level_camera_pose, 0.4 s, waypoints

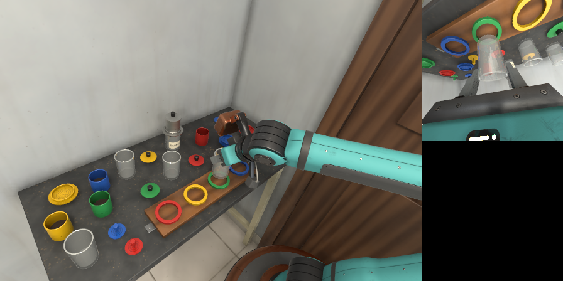R 95 487 519, -33 76 56, -86 0 -51, 57. Camera 613, 7 63 77, 99 -12 0
R524622380467576556414500449057

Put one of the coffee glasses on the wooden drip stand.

R524623379467576555414500449047
